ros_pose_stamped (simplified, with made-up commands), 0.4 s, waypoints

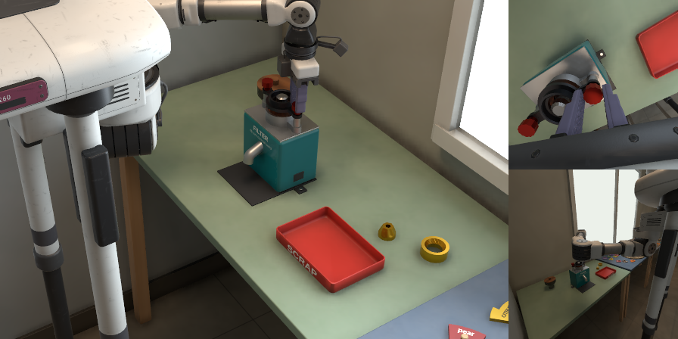R 688 99 223, 0 0 -100, -31 -95 0, 26. Base. Camera -245 -1120 1212, 44 66 -61, 83 -55 2
pose: {position: {x: 0.6881, y: 0.0986, z: 0.2230}, orientation: {x: 0.988, y: -0.155, z: 0.000, w: 0.002}}
gripper: {position: 0.0256}
base: {forward: 0.0000, left: 0.0000, turn_left: 0.000}

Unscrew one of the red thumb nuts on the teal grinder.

pose: {position: {x: 0.6881, y: 0.0984, z: 0.2231}, orientation: {x: 0.999, y: -0.052, z: 0.001, w: 0.002}}
gripper: {position: 0.0003}
base: {forward: 0.0000, left: -0.0001, turn_left: 0.000}
